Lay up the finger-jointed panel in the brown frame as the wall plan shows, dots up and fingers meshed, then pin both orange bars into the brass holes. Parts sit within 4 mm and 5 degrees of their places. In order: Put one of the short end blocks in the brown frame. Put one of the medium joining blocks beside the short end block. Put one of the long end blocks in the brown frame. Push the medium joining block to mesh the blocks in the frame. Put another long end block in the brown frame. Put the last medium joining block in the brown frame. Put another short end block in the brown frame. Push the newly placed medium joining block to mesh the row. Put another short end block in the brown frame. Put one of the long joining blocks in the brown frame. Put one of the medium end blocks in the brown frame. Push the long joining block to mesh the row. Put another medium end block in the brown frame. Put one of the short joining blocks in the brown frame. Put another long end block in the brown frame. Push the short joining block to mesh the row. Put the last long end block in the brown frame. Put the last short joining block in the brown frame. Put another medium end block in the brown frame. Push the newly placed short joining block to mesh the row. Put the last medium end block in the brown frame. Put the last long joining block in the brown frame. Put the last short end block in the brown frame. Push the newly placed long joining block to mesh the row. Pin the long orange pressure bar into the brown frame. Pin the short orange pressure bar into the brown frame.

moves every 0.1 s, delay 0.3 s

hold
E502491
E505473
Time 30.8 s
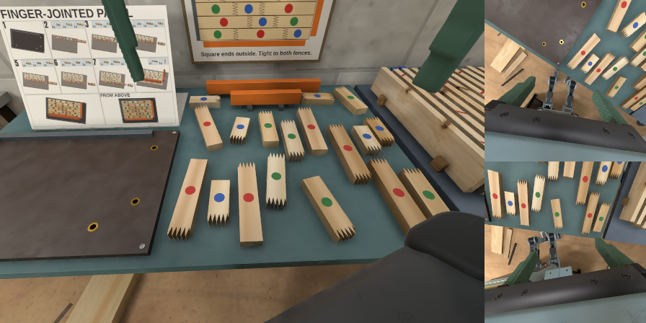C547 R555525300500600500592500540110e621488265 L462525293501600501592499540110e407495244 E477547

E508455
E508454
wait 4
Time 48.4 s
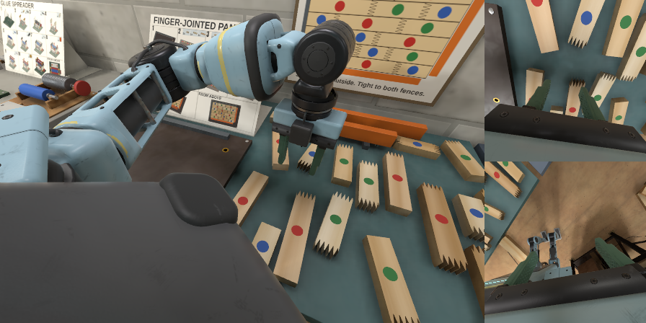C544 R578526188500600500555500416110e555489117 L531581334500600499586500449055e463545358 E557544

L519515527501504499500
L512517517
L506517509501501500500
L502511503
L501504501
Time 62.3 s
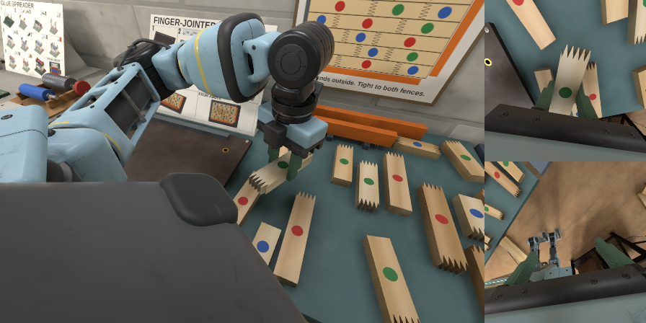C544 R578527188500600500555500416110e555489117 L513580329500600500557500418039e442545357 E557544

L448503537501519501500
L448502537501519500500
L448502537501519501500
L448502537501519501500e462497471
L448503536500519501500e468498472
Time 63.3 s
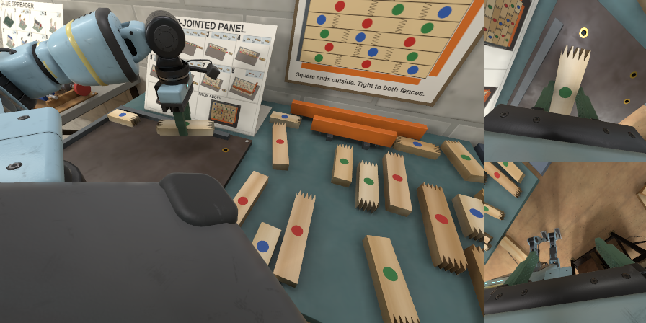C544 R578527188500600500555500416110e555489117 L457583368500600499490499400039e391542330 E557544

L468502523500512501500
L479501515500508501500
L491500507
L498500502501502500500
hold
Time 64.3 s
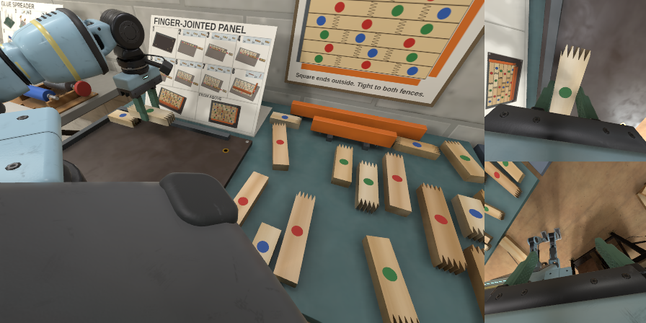C544 R578527188500600500555500416110e555489117 L434585384500600500461500408039e387541325 E557544

L502520497
L499524499e498503497
L496522501e499505499
L492514503
L489505505
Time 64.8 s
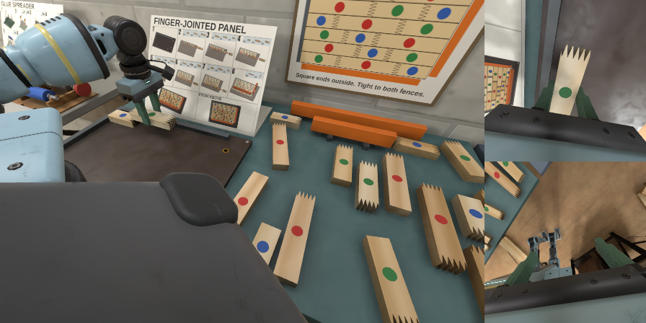C544 R578527188500600500554500416110e555489117 L434591383500600500461500408039e387541324 E557544

L489502504
L492501503
hold
L498500501
hold
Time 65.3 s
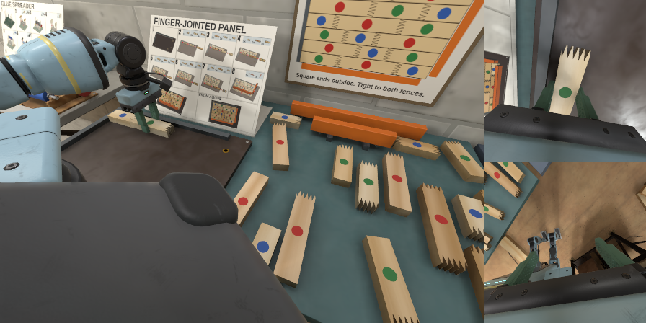C544 R578527188500600500555500416110e555489117 L430596385500600500461500408039e386542323 E557544

hold
L500500500500500500500
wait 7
L500500500500500500511
hold
hold
hold
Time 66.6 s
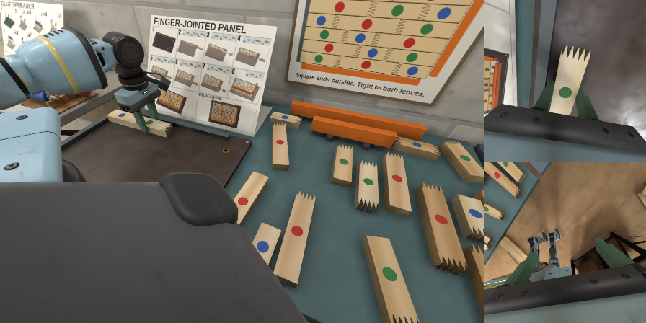C544 R578527188500600500555500416110e555489117 L430596385501600500461500408039e386542323 E557544

L500498500
L499489500
L498478501
L500470500500499501500
L505469497500498501505
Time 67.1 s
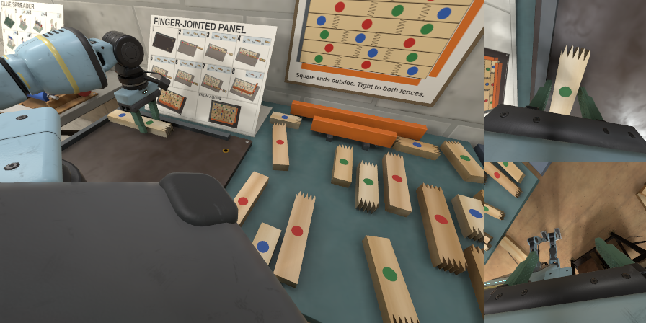C544 R578527188500600500555500416110e555489117 L430594385501600500461500408050e386542323 E557544

L512474493500494500500
L521482489500490500500
L533492483500485500500e506502508
L544499476500480499500e508505511
L549502472500477499500
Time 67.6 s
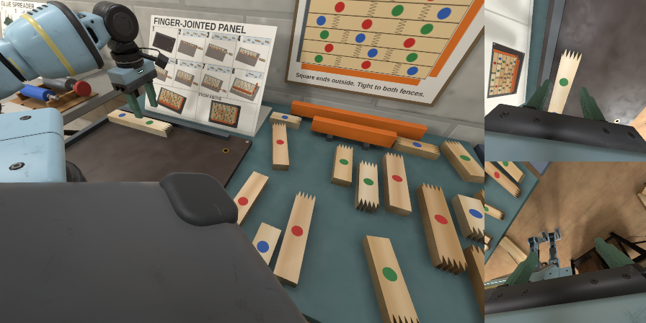C544 R578527188500600500555500416110e555489117 L434580383500600500469500405055e387540325 E557544

L549503470500476499500
L549504469499475499500
L547503468499475499500
L547502466499475499500
L545502465499476500500
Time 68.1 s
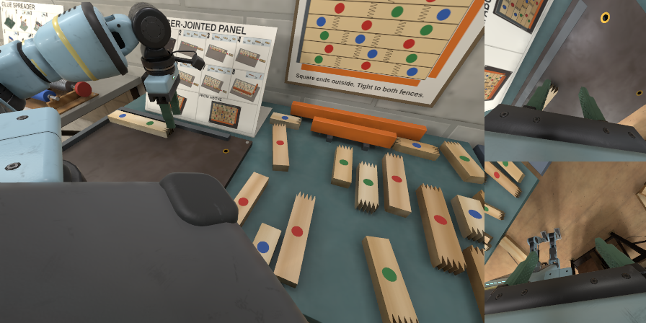C544 R578528188500600500555500416110e555489117 L459581368500600501510501401055e393541332 E557544

L545503463499476500500
L544503462500475499500
L543502461500475499500
L542502460499476499500
L541502459499476499500
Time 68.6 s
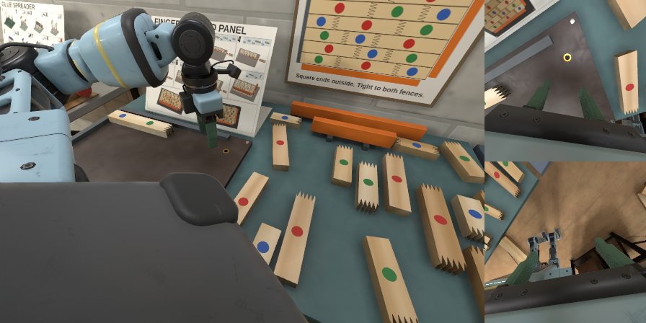C544 R578527188500600500555500416110e555489117 L483582349499600501553501415055e409543345 E557544

L537503461499477500500
L530508468499481500500e543505513
L522513476499486499500
L511516487499492499500
L504517494
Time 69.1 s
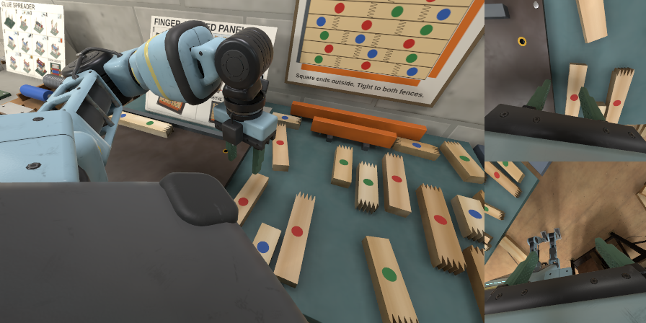C544 R578527188500600500554500416110e555489117 L503584329499600500583501444055e434547356 E557544

L501511499500499500500
hold
hold
hold
hold
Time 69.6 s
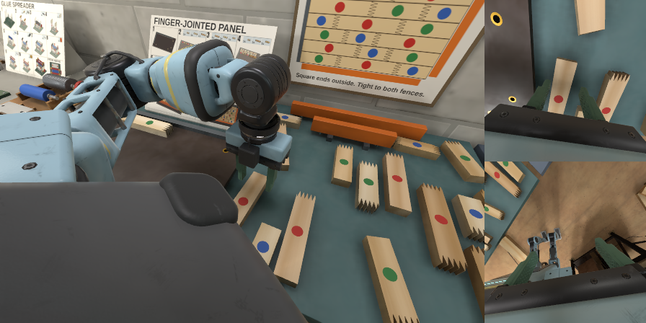C544 R578527188500600500555500416110e555489117 L506590326500600500587500450055e438549357 E557544

L498505502
L496510503
L496516502500499500500
L498519501
L500516500
L500511500
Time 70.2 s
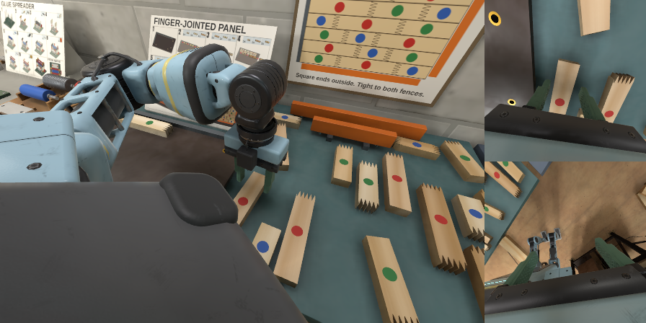C544 R578527188500600500555500416110e555489117 L505594326500600500587500451055e436550356 E557544

L500506500
hold
hold
L500499500500500500477
hold
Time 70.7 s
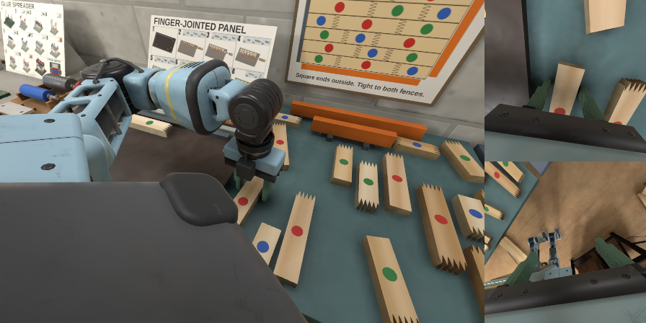C544 R578527188500600500555500416110e555489117 L505600326500600500587500451055e435551356 E557544

L500500500
hold
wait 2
L500490500
L500478500
L499464501500502500500
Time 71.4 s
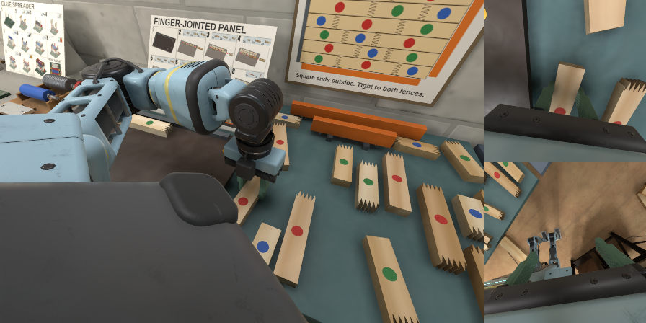C544 R578527188500600500555500416110e555489117 L505599326500600500587500451039e435551356 E557544

L498456504500504500500
L494464510500511500500
L490479516500518500500
L487492520500521500500
L485500521500523500500
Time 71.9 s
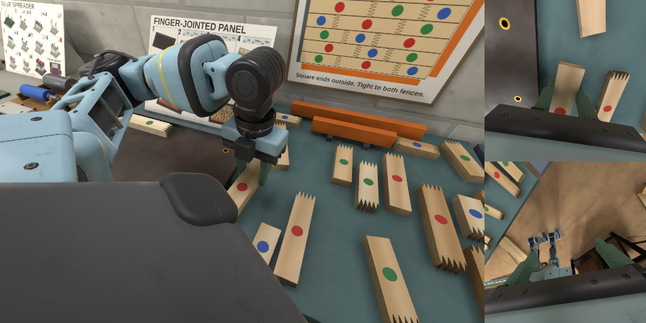C544 R578527188500600500555500416110e555489117 L504583328501600500585500447039e435547356 E557544

L485504522500523500500
L485504522501523501500
L486504522501524501500
L486503522501524500500
L485503522500524500500
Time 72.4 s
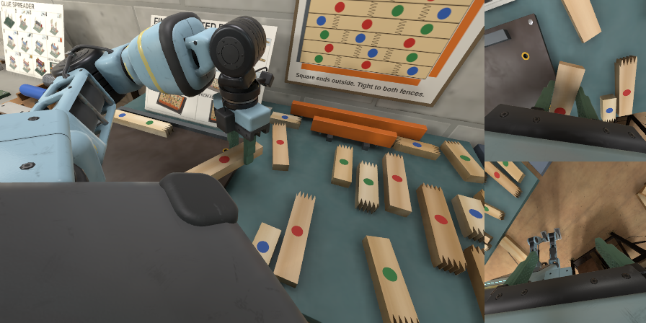C544 R578527188500600500555500416110e555489117 L497581338500600500556499417039e423546353 E557544

L485503522500524500500
L485504522500523500500
L485504522501523500500
L485503522501524500500
L486503521500524501500
